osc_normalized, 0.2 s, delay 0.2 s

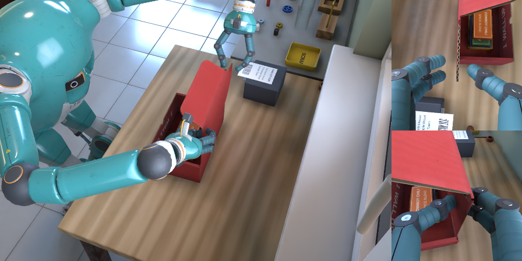R 632 -161 180, 15 84 -53, 99 -11 11, 0, tips 0 -8 142, 12 10 145, -12 10 144. L 626 91 204, 3 -58 -82, -100 -3 -1, 28, tips 0 23 145, 12 -23 146, -12 -22 146. Base. Camera 845 -774 1000, -22 59 -78, 93 36 0

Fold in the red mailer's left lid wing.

[0.000, 0.000, 0.000, 0.000, 0.000, 0.000, 1.00, 0.000, 0.000, 0.000, 0.000, 0.000, 0.000, 0.000, 0.000, 0.000, -0.001, -0.003, -0.007, 0.000, 0.000, 0.000, 0.74, 0.000, -0.015, 0.000, 0.000, 0.014, 0.000, 0.000, 0.014, 0.000, 0.000, 0.000, 0.000]
